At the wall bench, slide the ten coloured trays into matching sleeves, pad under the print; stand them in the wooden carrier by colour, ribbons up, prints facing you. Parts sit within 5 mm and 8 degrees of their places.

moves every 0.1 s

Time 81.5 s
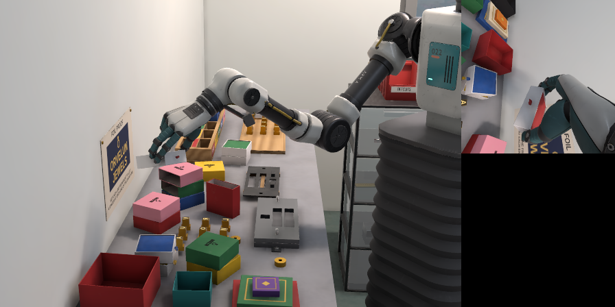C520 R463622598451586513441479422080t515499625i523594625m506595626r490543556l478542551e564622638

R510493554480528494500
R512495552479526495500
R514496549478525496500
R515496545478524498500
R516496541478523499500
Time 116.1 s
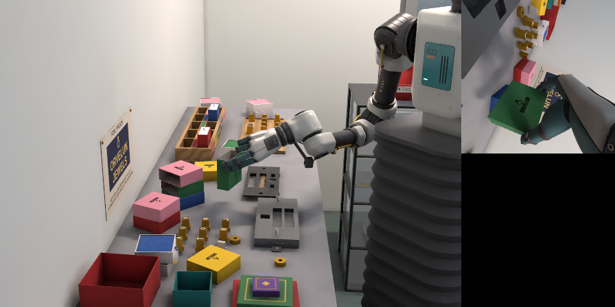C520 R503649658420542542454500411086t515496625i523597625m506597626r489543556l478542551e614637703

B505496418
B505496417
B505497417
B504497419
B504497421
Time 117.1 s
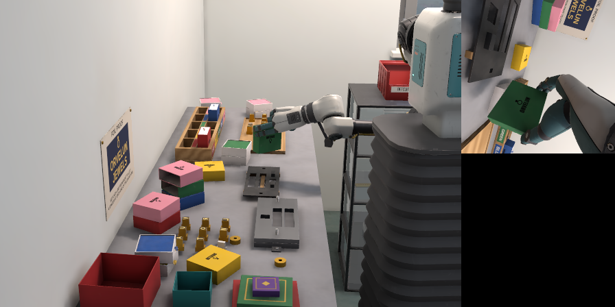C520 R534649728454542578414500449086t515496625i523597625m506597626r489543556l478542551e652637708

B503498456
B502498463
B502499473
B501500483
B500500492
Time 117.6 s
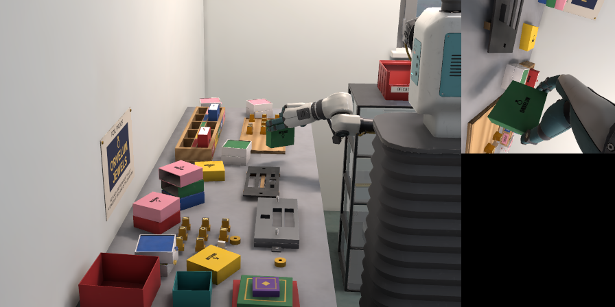C520 R544649739462542582409500458086t515496625i523597625m506597626r489543556l478542551e661637706

hold
hold
hold
R500510498
R501521497
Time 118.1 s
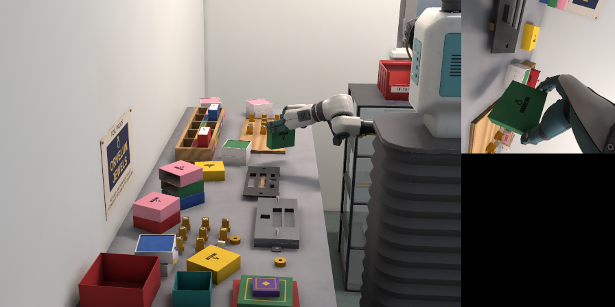C520 R544652739463542582409500459086t515496625i523597625m506597626r489543556l478542551e661638705

R501529497500500499500
R500530498
R500524499
R500516499t501510501i499493501m500496500
R499507499t500503500i500498500m500498500
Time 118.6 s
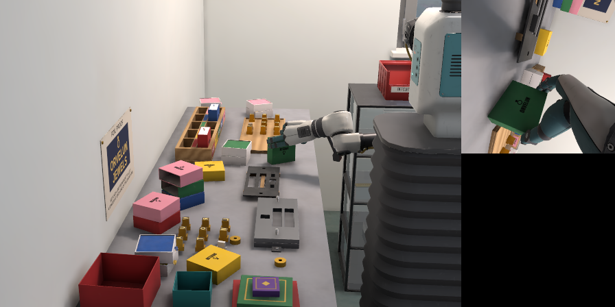C520 R545664738463543583409501459087t515496625i523597625m506597626r489543556l478542551e662639700

R499502499t500499500i500501500m500501500
Rt500497500i500503500m500504500
Rt500496499i500505500m500505500
Rt500495499i500505500m500508500r500500503l501498502
Ri500505499m500506500r500499504l501497504
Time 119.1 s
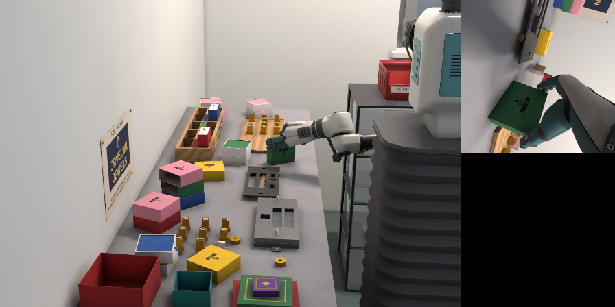C520 R545665738463543582409501459096t515490623i523604625m507605626r489542557l478541552e662639700

Ri500503499r501498507l500499504
Rr500499504l500499503
Rr500501504
Rr500500502l501500502
Rr500500502l501500502
hold
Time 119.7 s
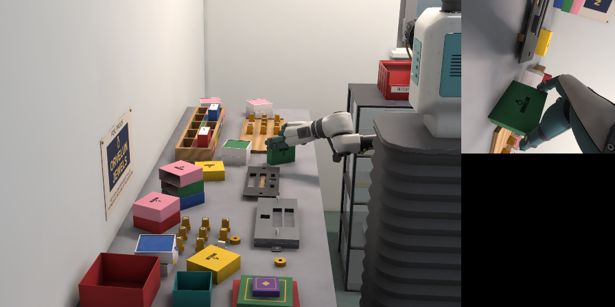C520 R545665738463543582409501459096t515488623i523602625m507606626r490541564l479539557e662639700

Rr500499501l500500502
Rr500499501
Rl500500502
Rr500500501
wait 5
R502492494
R504484489
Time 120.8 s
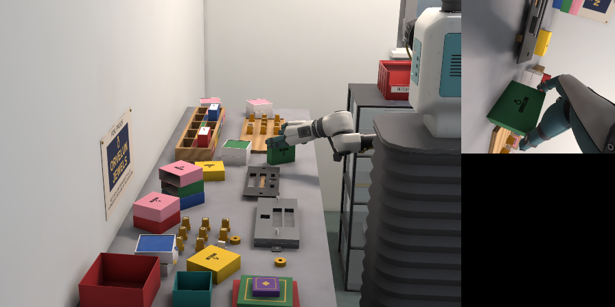C520 R545663737463543582409501459096t515488623i523602625m507606626r490540566l478539560e662639699

R504478486499500500500
R501476488496501500500
R491476496488505500500
R479478505480509499500
R470480511473512498500
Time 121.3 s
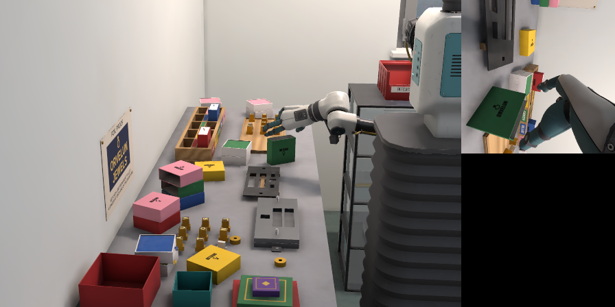C520 R541652735470559575406493467096t515488623i523602625m507606626r490540566l478539560e656641698

R467485514470513497500
R465488517468514497500
R465491518468515497500
R466493519468515497500
R466495520468514497500
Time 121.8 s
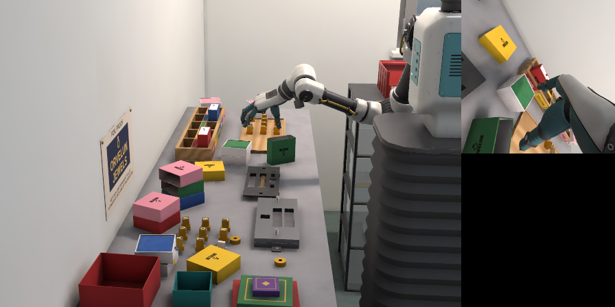C520 R524650743489593535401489498096t515488623i523602625m507606626r490540566l478539560e630636718

R467499520468513498500
R468501520468512498500
R470506520469511498500
R472509518472509499500
R480513512480506500500
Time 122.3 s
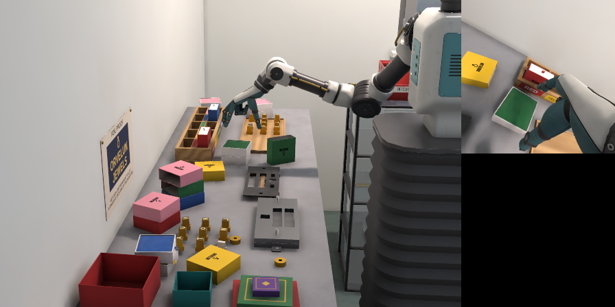C520 R509653752495599484402498521096t515488623i523602625m507607626r490540566l478539560e610624728

R489514507488504500500
R496509502494502500500
hold
hold
R501498499501500501500
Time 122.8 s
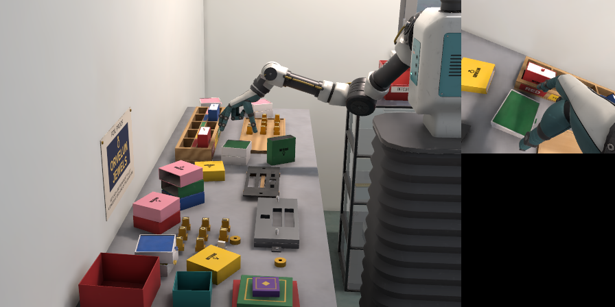C520 R507657753494597476403500524096t515488623i523602625m507607626r490540566l478539560e606622728

hold
hold
R502507499
R502516498
R502522498
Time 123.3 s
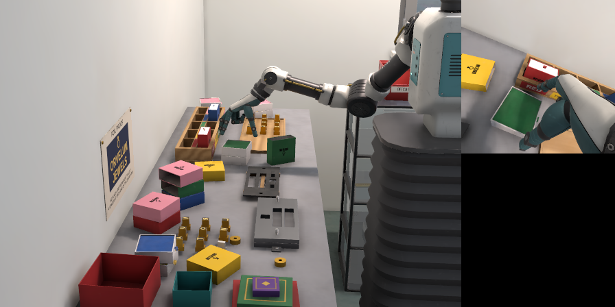C520 R507661753494597476403499524096t515488623i523602625m507607626r490540566l478539560e607623727

R502520499
R502518499
R501515499
R501508499
hold
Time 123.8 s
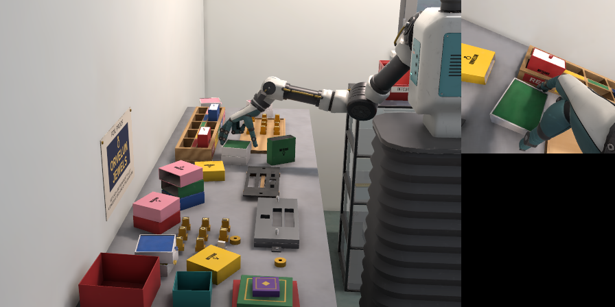C520 R507669753494597476403500524096t515488623i523602625m507607626r490540566l478539560e606625724

R501498499
Rt500505501i500496500m500494500
Rt500511501i500490500m500488500
Rt500508501
Rt500506500m500496499
Rt500502501i500506500
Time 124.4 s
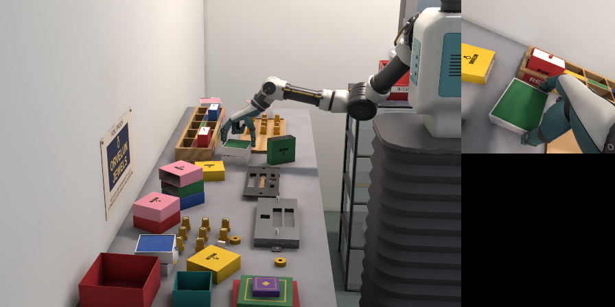C520 R507669753494597477403499524085t515496624i523594625m507595625r490540566l478539560e606625724

Rt500508501i500501501m500498500r500500499l501500499
Rt501512502i500496501m500494501r500500497l501500497
Rt501516501i500492500m500492500
Rr500500497
Rt500514501r500500497l500500498
